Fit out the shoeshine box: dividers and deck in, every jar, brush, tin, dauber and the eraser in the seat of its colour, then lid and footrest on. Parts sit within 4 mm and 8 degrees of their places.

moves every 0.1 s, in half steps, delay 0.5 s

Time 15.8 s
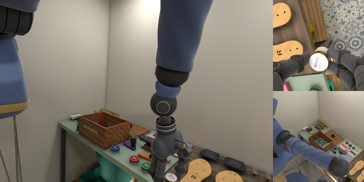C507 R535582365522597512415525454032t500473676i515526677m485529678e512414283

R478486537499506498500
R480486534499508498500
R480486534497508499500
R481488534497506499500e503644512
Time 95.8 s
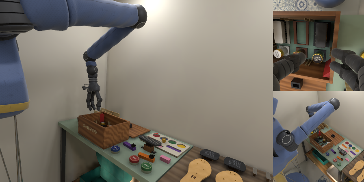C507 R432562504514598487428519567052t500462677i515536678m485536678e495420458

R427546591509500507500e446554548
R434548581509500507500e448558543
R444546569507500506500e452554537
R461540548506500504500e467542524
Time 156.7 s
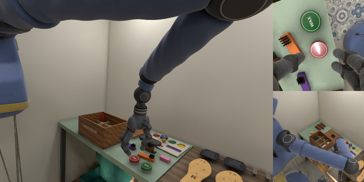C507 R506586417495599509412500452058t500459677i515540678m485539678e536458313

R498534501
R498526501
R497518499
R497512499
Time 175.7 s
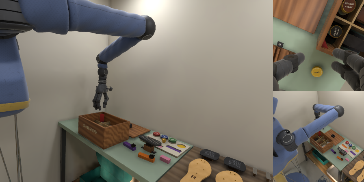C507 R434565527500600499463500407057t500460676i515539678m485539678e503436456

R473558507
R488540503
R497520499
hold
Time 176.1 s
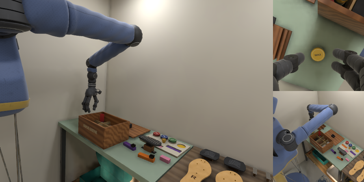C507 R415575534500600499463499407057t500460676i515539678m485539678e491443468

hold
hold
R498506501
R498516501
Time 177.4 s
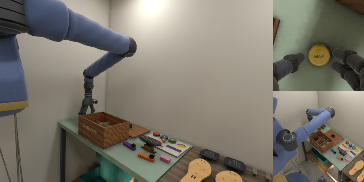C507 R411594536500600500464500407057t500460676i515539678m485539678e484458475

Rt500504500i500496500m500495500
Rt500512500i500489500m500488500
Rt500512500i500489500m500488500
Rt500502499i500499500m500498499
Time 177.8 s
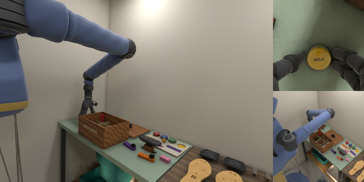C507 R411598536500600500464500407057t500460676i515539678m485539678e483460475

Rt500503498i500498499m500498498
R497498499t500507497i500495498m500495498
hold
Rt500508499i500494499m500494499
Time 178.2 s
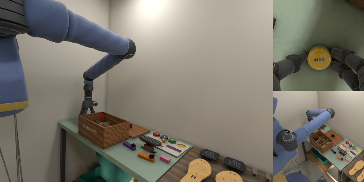C507 R411598536500600500464500407044t500466677i515533678m485532678e483460475

hold
hold
Ri500494499m500494499
R497496499
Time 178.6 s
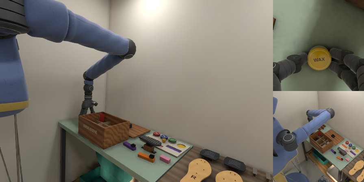C507 R411598536500600500464500407042t500467676i515532677m485531677e483460475

R497484499
R497468499
R500442500500498500500
R506418498
R520398490500496500500e527426476
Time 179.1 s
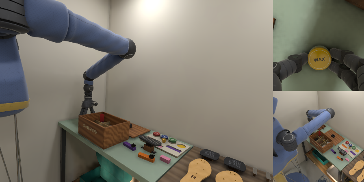C507 R411598536500600500464500407041t500468676i515532678m485531678e483460475

R536388483498494501500
R560396471498492501500
R582414462498492501500
R600440454497492499500
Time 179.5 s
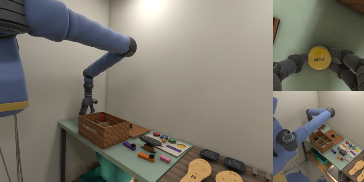C507 R411589536500600500465500406041t500468676i515532678m485531678e485453473

R608458451497492499500e571464421
R611474450500492500500e568470418
R613482449500492500500
R614492447497492499500
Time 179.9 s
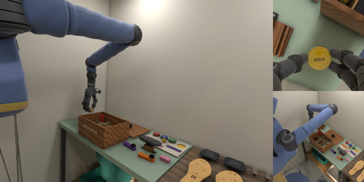C507 R421567532500600501469500405041t500468676i515532678m485531678e496437462

R615498448497490499500
R615502448499490498500e554498415
R614506447499490498500e552498411
R612508447499490498500e546502416
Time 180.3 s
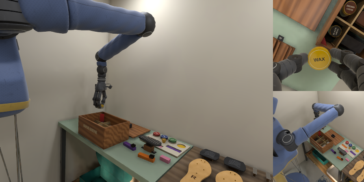C507 R444560522500600501475501403041t500468676i515532678m485531678e512430444

R613510449499490498500e542504418
R613512449499490498500e538508419
R613514449499490498500e535510421
R612516447499490498500e531510422
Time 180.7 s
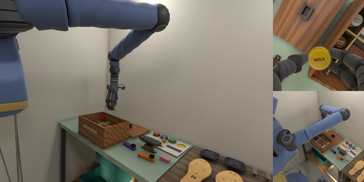C507 R469560510500600500482500402041t500468676i515532678m485531678e524429425

R612518447500490500500e526510427
R613520449500490500500
R613520449499490498500
R613520449499492498500e523538434
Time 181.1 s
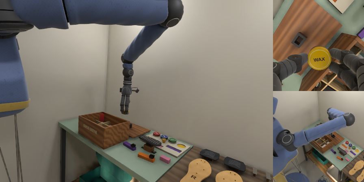C507 R491562501500600500488500401041t500468676i515532678m485531678e530429412

R611524448499492498500e522546437
R611526448499492498500
R611526450501492497500
R609528451501492497500e511542459
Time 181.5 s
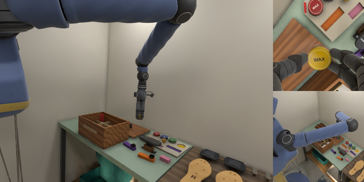C507 R519568489499600500497500400041t500468676i515532678m485531678e537432392

R609530451499492498500e510548466
R608536451499494498500e507540475
R602542454501494497500e505532485
R582550462
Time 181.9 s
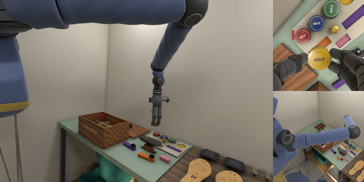C507 R543573478500600499503499400041t500468676i515532678m485531678e541439380

R556552473499496498500
R529544486
R507530497
R497516499501500497500
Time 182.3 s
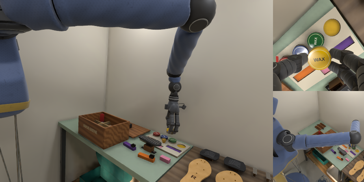C507 R567581468499600499509499400041t500468676i515532678m485531678e543447373

hold
hold
hold
hold
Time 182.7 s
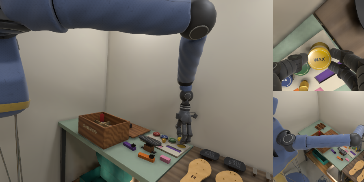C507 R578592463499600499511499401041t500468676i515532678m485531678e543452375

hold
R496494502
hold
hold
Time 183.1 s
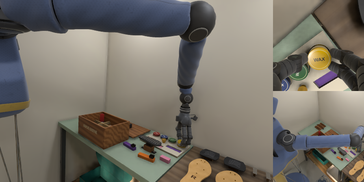C507 R578594462500600499511499401041t500468676i515532678m485531678e543453374

hold
R497498499
R497502499
R497504497
R495504498
R496504500
R497506499
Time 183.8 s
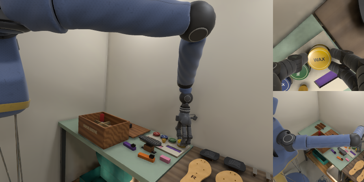C507 R578593463500600499511499401041t500468676i515532678m485531678e543453374

R497504499
hold
hold
hold
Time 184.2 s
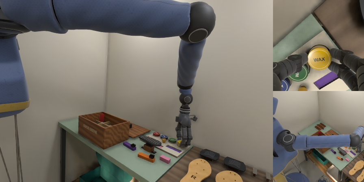C507 R578595463500600499511499401041t500468676i515532678m485531678e543453374

hold
Rt500506499i500495499m500496500
Rt500502500i500498500m500499500
Rt500499500i500501500m500501500
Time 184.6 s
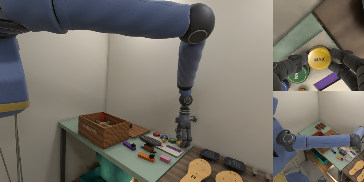C507 R578596463500600499511499401041t500468676i515532678m485531678e543454375

Rt500498500i500502500m500502500
Rt500497500i500503500m500503500
hold
Rt500498500
Rm500501500
Rt500496500i500503500m500504500
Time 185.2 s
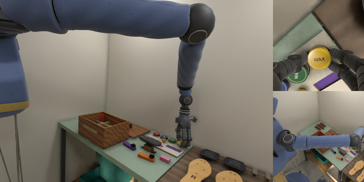C507 R578596463500600499511499401043t500467677i515532678m485532678e543454375

R497486499t500488500i500512500m500512500
R497470499500502500500t500480500i500520500m500520500
R490446496500512500500t500479500i500521500m500521500
R480430489500526500500
R460430477500546500500e503480454
R444442465500562500500e502488443
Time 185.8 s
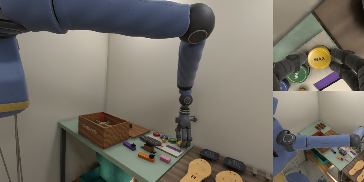C507 R578596463500600499511499401052t500462677i515536678m485537678e543454375

R435458458500570500500e501496439
R432474456500572500500e500506442
R432484461501574502500e499514446
R435488462499576503500e499516455
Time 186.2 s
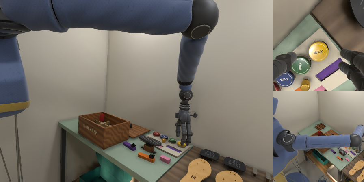C507 R576587462500600500502500400094t500441677i515557678m485557678e543450370

R437496461499576503500e499514460
R437500461501576502500
R437500463500576500500
R438506459499576503500
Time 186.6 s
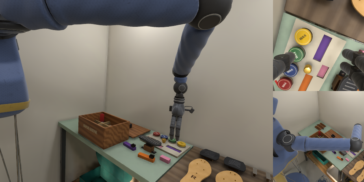C507 R564578453501600500455501411098t500439677i515559678m485559678e543448356

R438506460501576502500
R435510458501574502500e493512462
R431514457499574503500
R430516455499570503500
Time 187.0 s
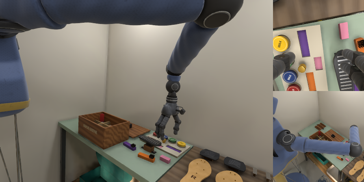C507 R551577445500600501414501449098t500439677i515559678m485559678e543450345

R435522458500560500500
R442526463500548500500
R460524476499532503500
R477518486499518503500
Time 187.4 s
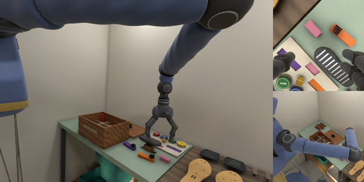C507 R538579437500600501400500502098t500439677i515559678m485559678e542454336

R487510495
hold
hold
hold
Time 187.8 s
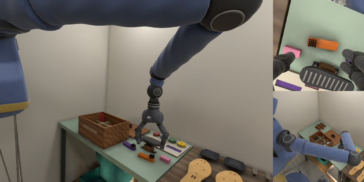C507 R523585427500600501412500548098t500439677i515559678m485559678e540459329

R497504499
R497514499
R497528499e502504506
R498536501
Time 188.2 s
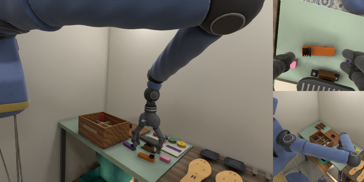C507 R521587426499600500415499552098t500439677i515559678m485559678e540459329

R498534501
R496528500
R496518500
R497512499
R497506499
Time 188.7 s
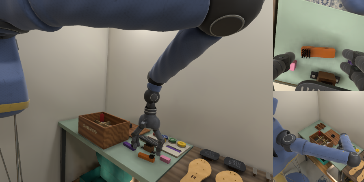C507 R521592426499600500414499552098t500439677i515559678m485559678e541460331

hold
hold
Rt500505500i500496500m500496500
Rt500513500i500488500m500488500
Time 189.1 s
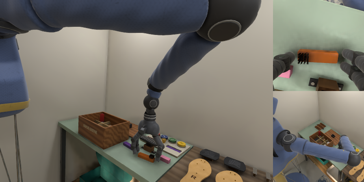C507 R521597426499600500414499552098t500439677i515559678m485559678e541462332

Ri500488500
Rt500500499i500499500m500499500
Rt500502500i500499500m500499500
Rt500507500i500497500m500497500
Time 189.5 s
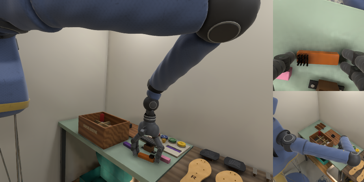C507 R521598426499600500414499552097t500440677i515559678m485559678e541463332

Rt500508500i500496500
Rt500510499i500492499m500492499
hold
Ri500491499
Ri500492500
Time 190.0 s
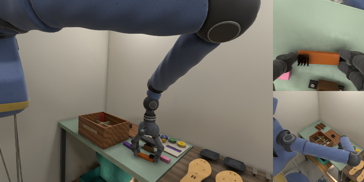C507 R521598426499600500414499552086t500445677i515553678m485553678e541463332

R497494499
R497484499
R498468501
R499442507500502500500
R501418517500504500500
R508404540500506500500
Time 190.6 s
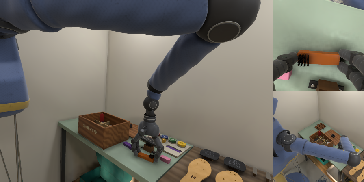C507 R521598426499600500414499552084t500446677i515552678m485552678e541463332

R514406561500510500500e506462541
R520430587497512499500e513464579
R526462606497512499500e514476602
R528500616498512501500
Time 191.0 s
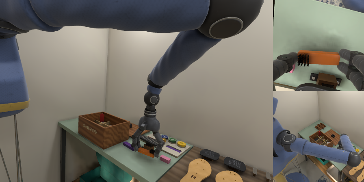C507 R522587428499600501415499553084t500446677i515552678m485552678e541459330

R529526618500512500500
R527548612499512498500
R522560601501512497500e498530607
R518566586501510497500
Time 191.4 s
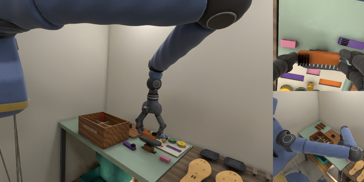C507 R525574442499600500419499558084t500446677i515552678m485552678e542453338

R514562566502506499500
R509546542504504498500
R503532518
R500514504
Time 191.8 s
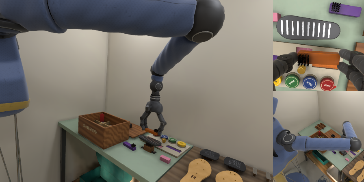C507 R533583469498600499425500566084t500446677i515552678m485552678e543456370

R498504501
hold
hold
hold
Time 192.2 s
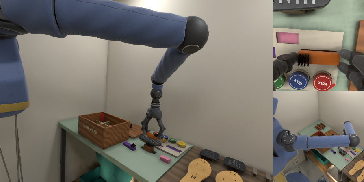C507 R535593479499600499428499569084t500446677i515552678m485552678e542462381

hold
R497496497
hold
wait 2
R497500499
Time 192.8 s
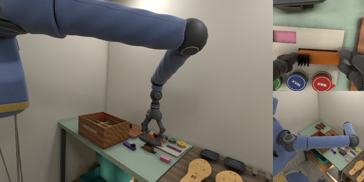C507 R535594479499600500428499569084t500446677i515552678m485552678e542463381

R499504498
R499506498
R498506501
R498504501
hold
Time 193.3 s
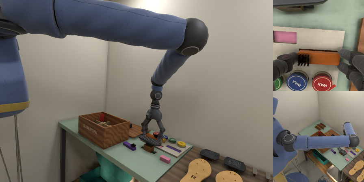C507 R535594479499600500428499569084t500446677i515552678m485552678e542463381

R497498499
hold
hold
hold
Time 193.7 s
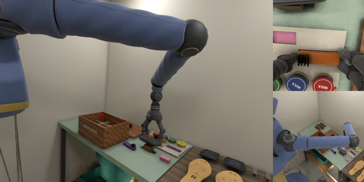C507 R535596479499600500428499569084t500446677i515552678m485552678e542464381

Rt500505500i500496500m500496500
Rt500501500i500500501m500500501
Rt500498500i500502500m500502500
Rt500497500i500503500m500503500
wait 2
R496492500i500502500m500502500
R497482499
R494464496499494498500m500501500e501478502
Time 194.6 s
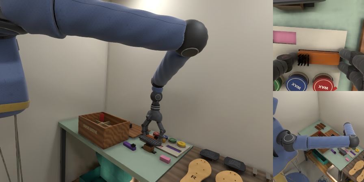C507 R536596479499600500428499569086t500445677i515553678m485553678e542464381

R488446492499484498500
R474436485500468500500
R456442471498450501500
R446450464498438501500t500508500i500492500m500491500
